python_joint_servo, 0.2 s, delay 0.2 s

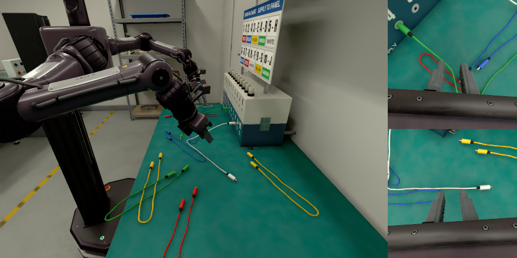R joints 116 117 -110 126 -65 -2 80, 402 -420 139, 54 18 -82, 31 -95 0, 24. L joints 95 35 -108 89 -43 14 76, 576 38 95, 16 -52 -84, -96 -29 -1, 24. Torso joints 638. Base. Camera 189 -916 449, 29 84 -46, 94 -34 -2
right.servo_j([2.033, 2.051, -1.926, 2.193, -1.133, -0.039, 1.393])
right.gripper.move(0.024)
left.servo_j([1.666, 0.613, -1.887, 1.549, -0.748, 0.247, 1.323])
left.gripper.move(0.024)
torso.move(0.638)
base.move(0.000, 0.000, 0.000)

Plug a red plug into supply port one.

right.servo_j([2.034, 2.051, -1.923, 2.194, -1.137, -0.038, 1.394])
left.servo_j([1.784, 0.503, -2.077, 1.421, -0.798, 0.672, 0.792])
torso.move(0.637)
